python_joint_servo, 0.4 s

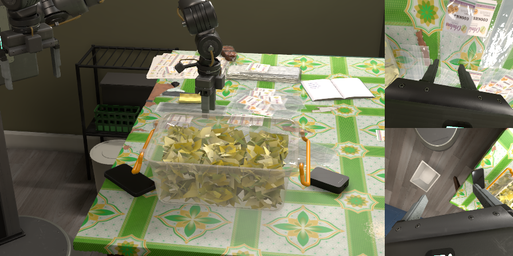R joints 149 -11 -131 94 -29 54 -156, 456 35 308, 0 0 -100, 0 100 0, 110. L joints -52 122 27 95 -60 17 154, 467 550 74, 0 0 -100, -57 82 0, 47. Torso joints 617. Camera 1814 -474 890, -72 52 -46, 59 81 -2
right.servo_j([2.599, -0.186, -2.282, 1.640, -0.510, 0.941, -2.730])
right.gripper.move(0.110)
left.servo_j([-0.902, 2.121, 0.468, 1.650, -1.042, 0.294, 2.694])
left.gripper.move(0.047)
torso.move(0.617)

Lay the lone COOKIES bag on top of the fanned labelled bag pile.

right.servo_j([2.600, -0.187, -2.281, 1.640, -0.510, 0.941, -2.729])
left.servo_j([-1.015, 2.136, 0.475, 1.584, -0.951, 0.278, 2.672])
